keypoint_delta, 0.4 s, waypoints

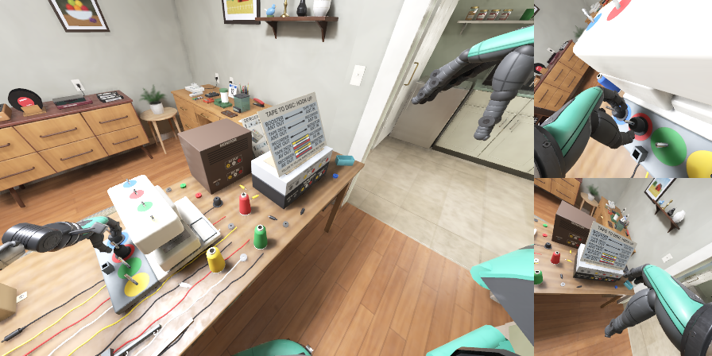R 312 110 304, -3 99 14, -27 -14 95, 96, tips 15 -12 123, 21 106 124, 4 106 125, -13 107 122, -28 104 102. L -503 546 310, 0 100 -1, 23 -1 -97, 44, tips 15 -17 125, 23 -76 125, 6 -76 125, -10 -40 65, -21 -39 59. Base. Head -15 38. Camera 655, 1 65 76, 100 -1 0

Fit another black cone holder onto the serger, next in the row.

R500500500 L500475500501499496499499505t500501500m500501500r500500500l500500500
